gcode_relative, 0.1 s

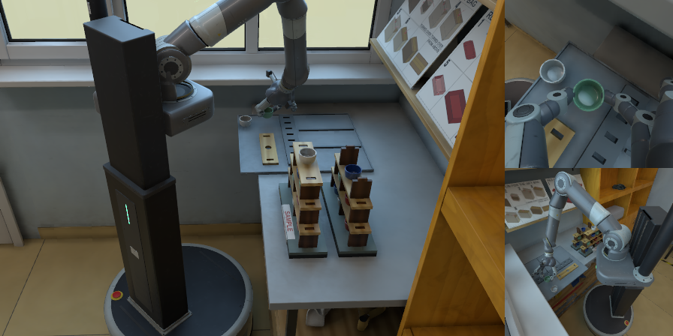R 540 36 82, 11 56 -82, 98 -18 0, 40, tips 0 -34 176, 30 112 168, 0 29 178, -30 113 166. Base. Camera -738 -1117 1015, 59 57 -58, 70 -71 1

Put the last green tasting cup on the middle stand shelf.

G91 G1 X-10.2 Y-20.1 Z15.7 A-0.2 B-0.1 C-1.5 S25.4
M100 (ring) 0.0 -2.1 1.7
